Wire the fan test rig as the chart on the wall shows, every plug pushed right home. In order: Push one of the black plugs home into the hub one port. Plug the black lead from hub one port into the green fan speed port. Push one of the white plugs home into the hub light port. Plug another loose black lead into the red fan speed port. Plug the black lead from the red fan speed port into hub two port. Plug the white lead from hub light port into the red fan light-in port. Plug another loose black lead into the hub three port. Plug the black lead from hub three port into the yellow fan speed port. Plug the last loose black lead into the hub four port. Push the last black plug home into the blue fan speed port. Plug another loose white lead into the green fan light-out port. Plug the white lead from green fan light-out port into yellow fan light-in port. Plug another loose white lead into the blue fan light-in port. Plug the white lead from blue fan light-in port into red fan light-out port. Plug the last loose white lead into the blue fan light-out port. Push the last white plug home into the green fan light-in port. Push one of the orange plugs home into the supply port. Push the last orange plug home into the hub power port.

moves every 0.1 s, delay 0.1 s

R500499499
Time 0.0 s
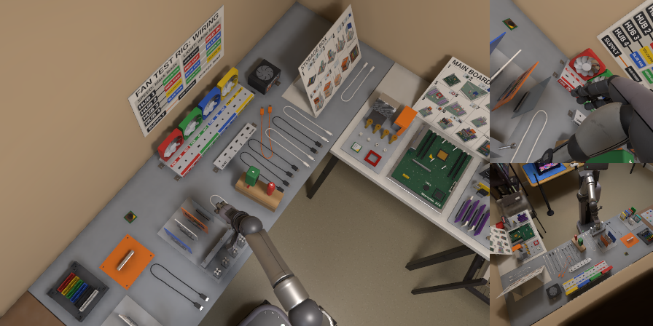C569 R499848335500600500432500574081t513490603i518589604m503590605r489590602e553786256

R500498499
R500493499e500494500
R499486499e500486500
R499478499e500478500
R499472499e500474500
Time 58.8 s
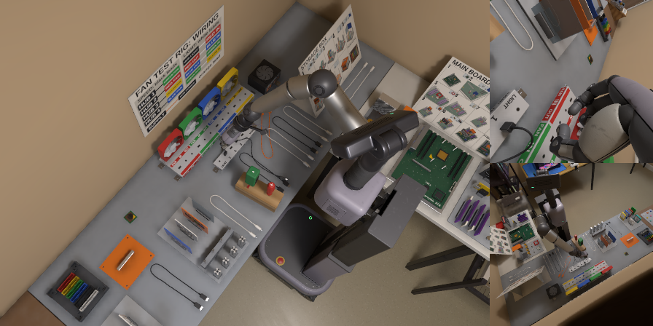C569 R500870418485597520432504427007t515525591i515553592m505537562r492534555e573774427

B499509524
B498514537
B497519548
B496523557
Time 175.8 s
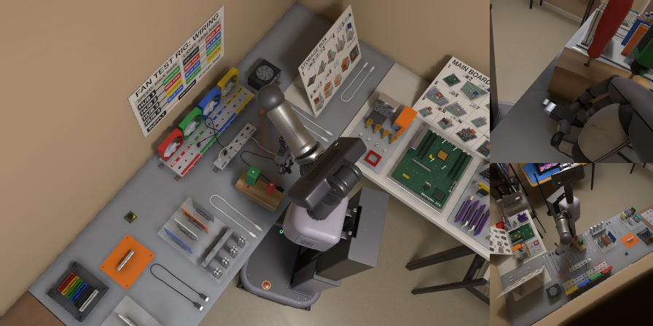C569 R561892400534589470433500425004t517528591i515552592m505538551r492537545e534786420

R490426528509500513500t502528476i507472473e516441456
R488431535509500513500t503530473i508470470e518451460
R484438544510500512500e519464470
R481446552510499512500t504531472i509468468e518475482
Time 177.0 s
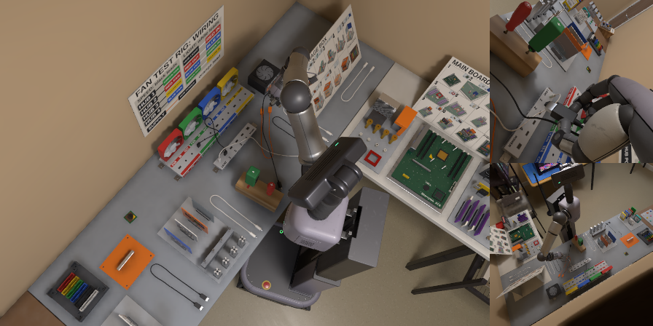C569 R543838451493600503434498425003t517530591i515554593m505538552r492537546e549759406

R442507496513500517500e499495490
R440520475511500515500e493493482
R441529462510500513500e489494480
R442533457510500513500
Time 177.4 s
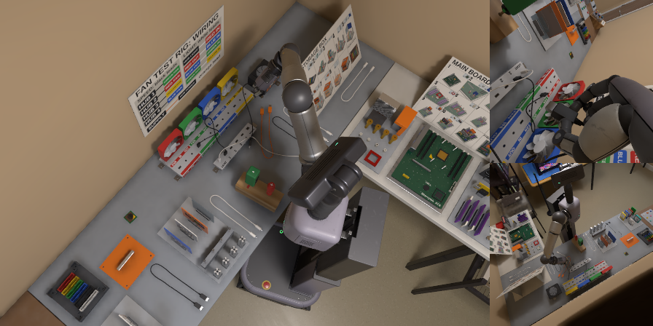C569 R525837456475595518435497424003t516531590i515555592m505538552r492537546e549758404

R442534456510500513500
R443534456509500513500t503527474
R444535456509500512500
R444536456509500512500
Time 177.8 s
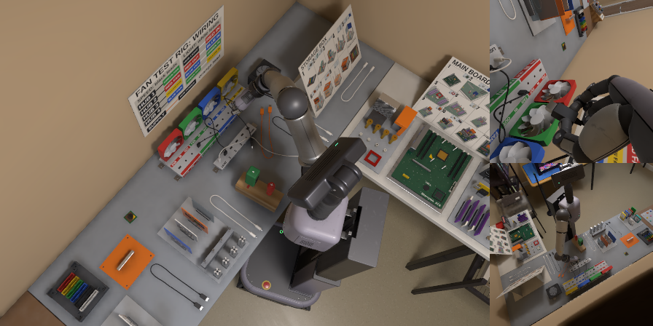C569 R504848443462588528436497424003t516531590i515555592m505538552r492537546e544757399

R445538456509500512500
R446540456509500512500
R446541457509500513500
R446542457509500513500
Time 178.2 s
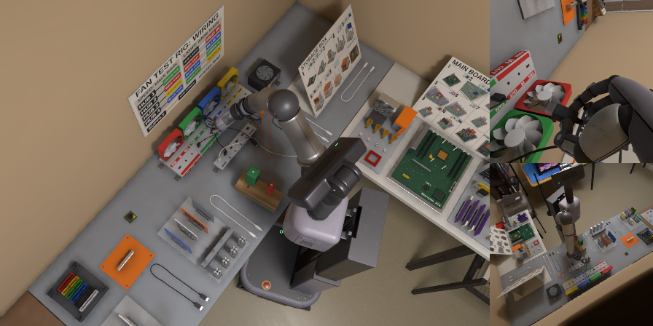C569 R484860430451579537436496423003t515532590i515555592m505538552r492537546e538762400

R446542457510500513500
R446543457510500513500
R448545458509500513500
R451547460508500512500
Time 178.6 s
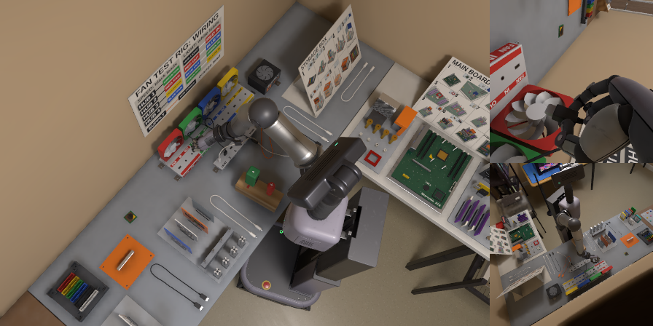C569 R465874418441566546437496423002t514532590i515555592m505538552r492537546e524774398

R461548468507500510500
R472546476505500507500
R484540486503500505500t506527476i509465465
R493531493
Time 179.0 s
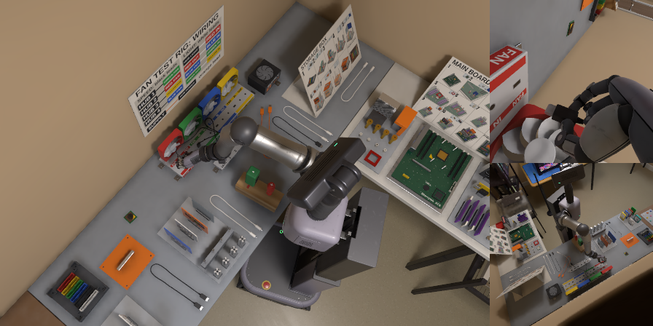C569 R450889407434555551437496423002t514532590i515555592m505538552r492537546e511793392

R498518497t505526477i508465467
R500508498t504523482i508467472m500500499
Rt504519485i507469476m500501498r499501499
R501500499t503516489i506471481
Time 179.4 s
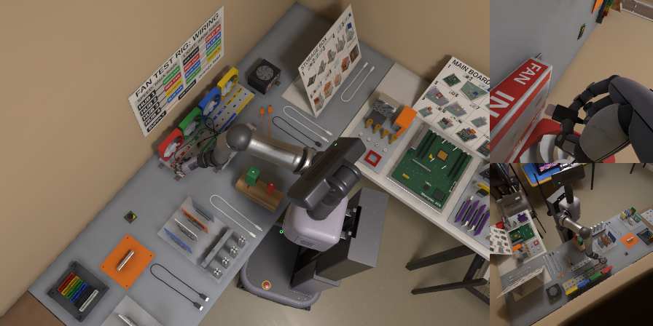C569 R448897406433553552437495423003t514532590i515555592m505538552r492537546e509802392

Rt502512492i505475485r500500499
Ri505477486m500499501
Rt501518490r500499500
hold
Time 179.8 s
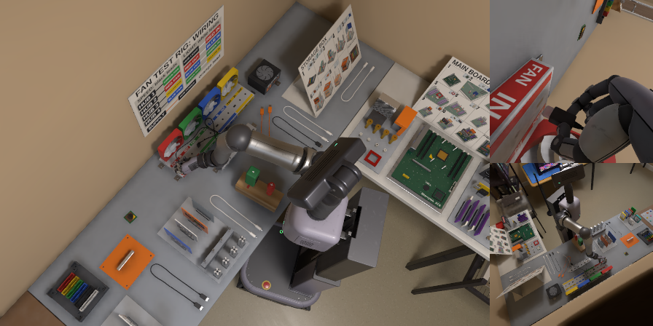C569 R448898406433553551437495422006t515526591i515550593m505539550r491537546e509802392

hold
R501501496501497500500
R501503494501495501500
R501504494501495501500
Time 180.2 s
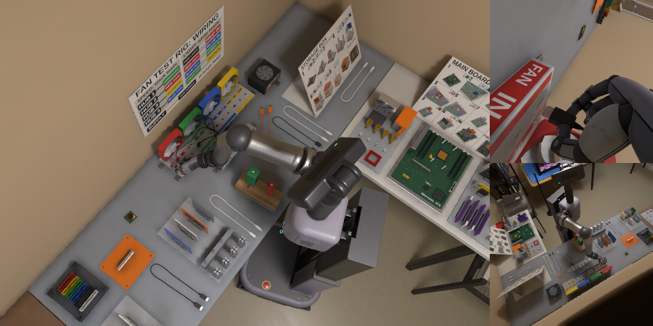C569 R448898406432553551437495422005t514526591i515550593m505538551r491536546e509802392

R500504497
R500503498
R499502499
R499502499
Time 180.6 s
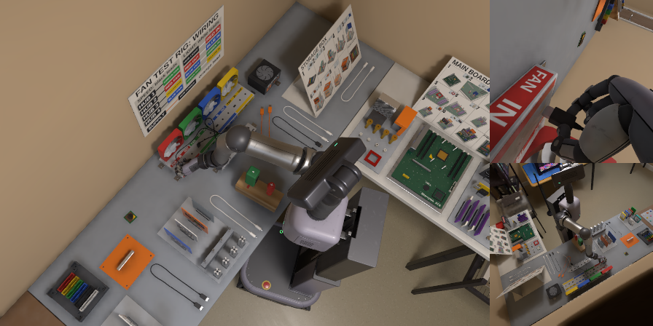C569 R448899405430552549441496419005t514526592i515550593m505538551r491536546e509804392

hold
R500501499
hold
R501502499
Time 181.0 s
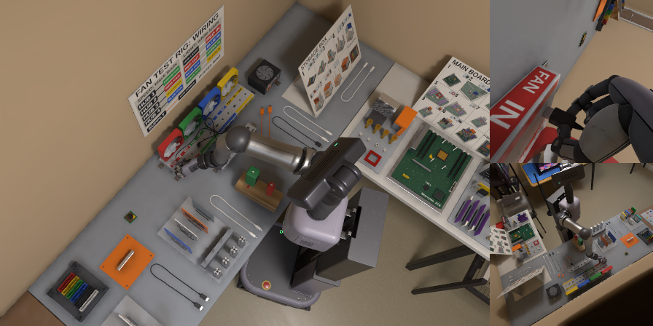C569 R448900405430552549441495419005t514526592i515550593m505538551r491536546e509805392

Rt503519489i504481487m500500501r500500501
Rt504521487i505480485
Rt504524485i505477482
Rt505527481i506475478
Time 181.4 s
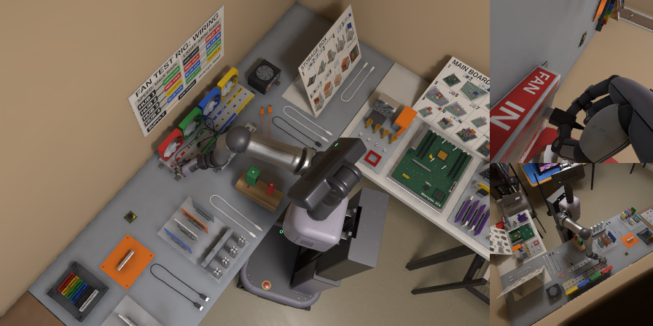C569 R448900404430552549441495419005t513526591i515550593m505538552r491536546e508805392

Rt506530478i507473475
Rt507532475i508471471
Rt507533471i508470467
R501500499
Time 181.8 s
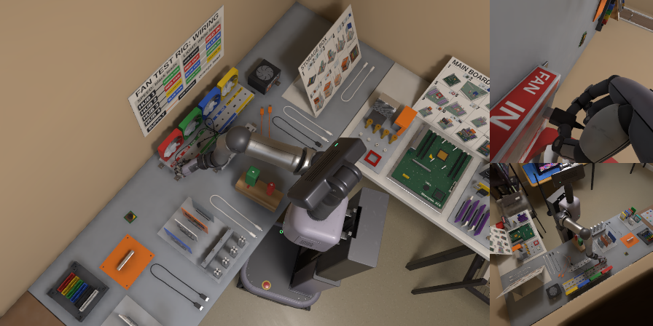C569 R448900404430552549441495419005t513527591i515551593m505538552r491536547e508805392

R501497499t507531472i509468466
R500496498t508530474
R500495498t508528476i509467467
R500497498t506525480i508468472m500500499r500501499
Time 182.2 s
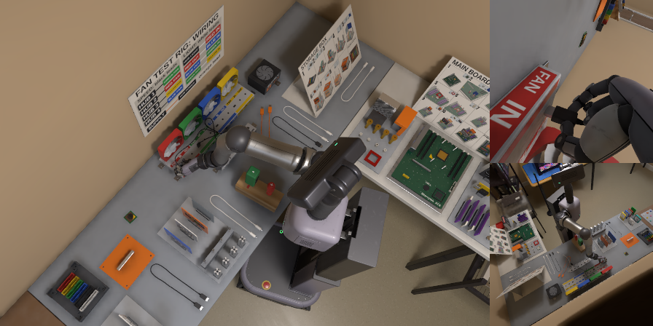C569 R448900405430552549441496419003t513530590i515554593m505538552r491536547e509805392

Rt504521484i507470477m500501498r500501498
R500501499t501518488i506474483
R500502499t501514491i505477487
R501503499t501516490m500499501r500500501
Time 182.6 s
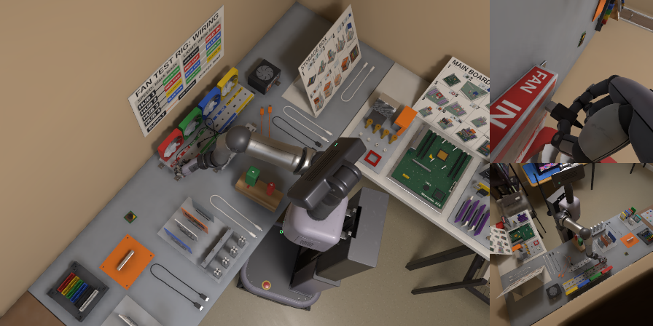C569 R448899404430552549441495419004t516529591i515552592m505539551r491537545e509804392

R501503499t501519488i505478485
R501504500t502523485i506477482m500499502
Rt503526481i507474478
Rt504528478i508473475
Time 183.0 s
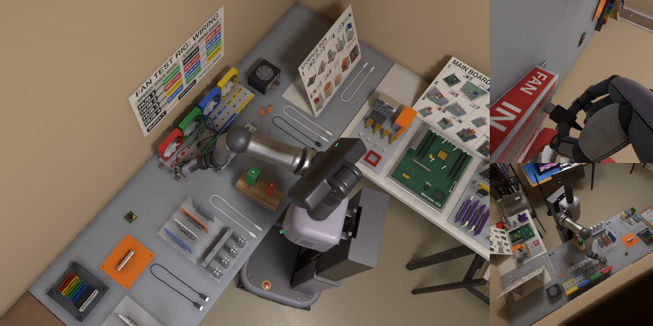C569 R447900404429552549441495419004t516527592i515550593m505538552r491537546e508805392

R502503499t504531474i508471471
Rt505532471i509470468
hold
hold
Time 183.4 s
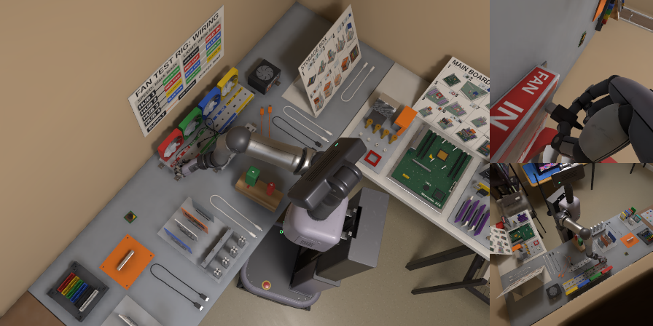C569 R448900404430552549441495419004t515529591i515552592m505538552r491537546e508805392

R501500498t505530473i509467468
R501497499
R501497502
R502497505t505527475i509467469
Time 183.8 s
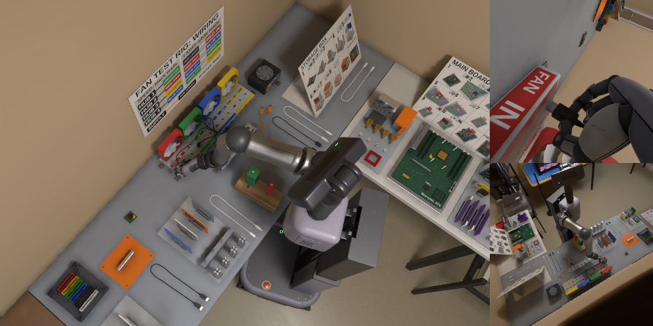C569 R448900404430552549441496419003t515531591i515554592m505538552r491537546e508805392

R502498505t504524480i508468474m500501499
R502499503t503521484i507470478m500501498r500501499
R501501501t501517487i506473482
R501502500t500513491i505477486r500500499
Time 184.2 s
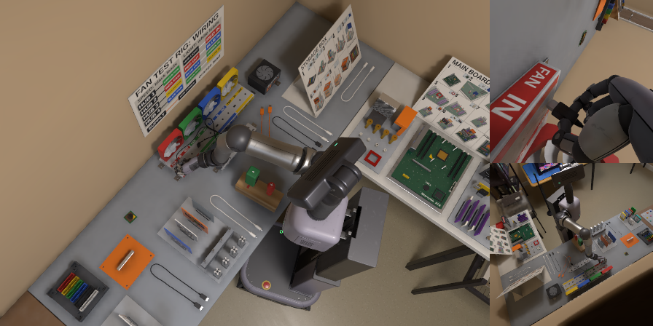C569 R448899406430552548441495419003t516531591i515554592m505539552r491537546e509804392

R500503499t500515490i505478487m500500501
R501503499
Rt501521486i505478484m500499501r500500501
Rt503524484i506476481m500499501
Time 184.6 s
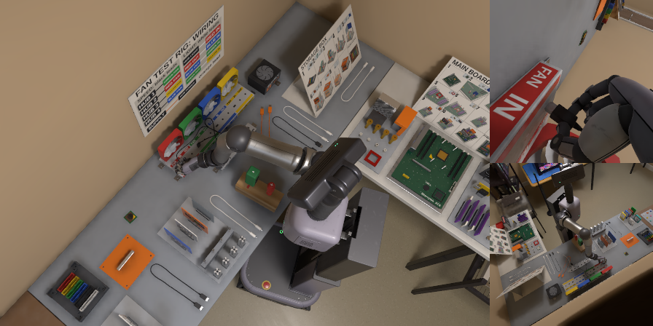C569 R448900406430552549441495419005t515527591i515550592m505539551r491537545e509805393

Rt504527480i507474477
Rt505529477i508472474
Rt505531473i508471470
R501502499t505532472i509470469
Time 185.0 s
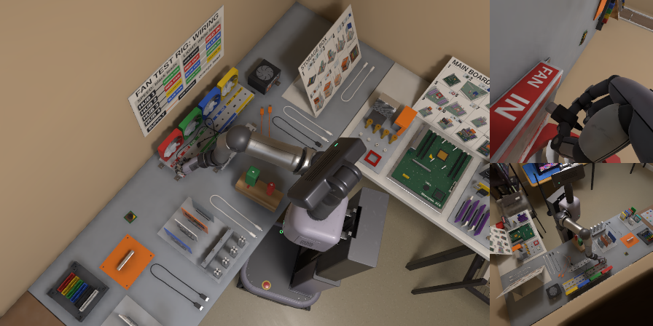C569 R448900406430552549441495419004t515528591i515550592m505538552r491537546e509805393

Ri509469468
Rt505530473
hold
R501500498
